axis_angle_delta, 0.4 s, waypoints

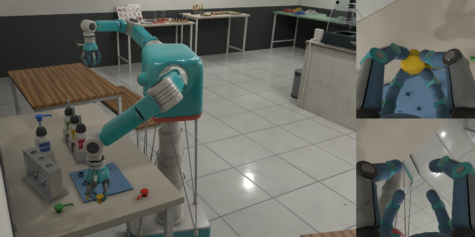R 399 -422 298, -1 0 -100, -93 -36 1, 49, tips 0 -31 123, 31 0 123, 0 31 123, -31 0 123. L 362 578 59, 0 1 -100, 77 64 1, 24, tips 0 16 122, 20 0 123, 0 -22 122, -17 0 122. Base. Camera 302 1678 825, -18 -90 -39, -98 19 2

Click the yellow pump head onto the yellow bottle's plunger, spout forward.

right position: 0.0 0.0 0.0; gripper: 4.9; thumb: 0.0 0.0 0.0; index: 0.0 0.0 0.0; middle: 0.0 -0.1 0.0; ring: 0.1 0.0 0.0
left position: 1.9 -8.5 4.7; rotation: -0.02 0.02 -1.00 25.6; gripper: 0.9; thumb: 0.0 -1.8 -1.0; index: -2.7 0.0 -1.6; middle: 0.0 2.7 -1.5; ring: 2.3 0.0 -1.4
